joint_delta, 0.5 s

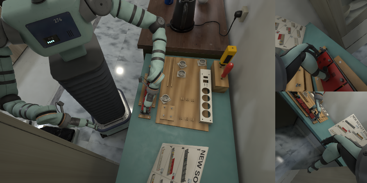R joints 34 29 -38 101 75 -82 12, 438 -50 109, 0 0 -100, 47 88 0, 81, tips 13 -10 103, 18 89 104, 3 90 105. L joints 22 60 -45 95 86 -42 3, 426 274 22, -10 -14 -99, -83 56 1, 29, tips 13 -10 91, 13 -68 91, 5 -37 58. Torso joints 370. Base. Camera 769 163 819, -50 12 -86, 38 92 -9

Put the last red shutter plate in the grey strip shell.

R500500500499500500500500t500500500 L505516504522503489522501t500500500i500500500m500500501 B500500500
